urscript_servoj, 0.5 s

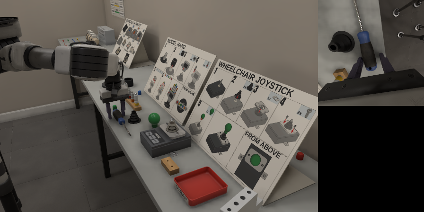R joints 68 93 -109 131 81 -74 -17, 587 -29 17, -1 1 -100, -99 17 1, 48. Torso joints 657. Base. Camera 172 -988 541, 50 75 -43, 82 -57 -4
servoj([1.1928, 1.6302, -1.8963, 2.2857, 1.4097, -1.2851, -0.2988])
rq_move(144)
set_torso([0.657])
set_base([0.000, 0.000, 0.0000])

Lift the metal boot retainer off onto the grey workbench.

servoj([1.3019, 1.7559, -1.6639, 2.2938, 1.6603, -1.3781, -0.4290])
rq_move(79)
set_torso([0.654])
